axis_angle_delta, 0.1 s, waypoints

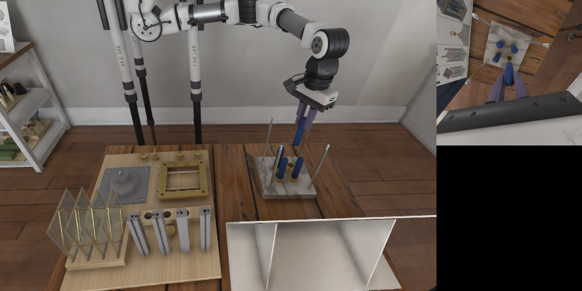R 626 471 232, 0 0 -100, -87 -50 0, 20. Base. Camera 1172 167 646, -74 8 -67, 8 100 3

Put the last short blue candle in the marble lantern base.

position: -0.3 0.8 -8.4; rotation: 0.92 0.39 0.02 0.5; gripper: 0.0
base: -0.1 0.0 0.0
